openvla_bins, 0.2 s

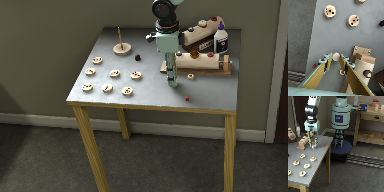R 118 -80 1709, 12 75 65, 13 -66 74, 34. Camera 1109, -12 -75 -65

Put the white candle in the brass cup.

130 116 121 128 128 128 41
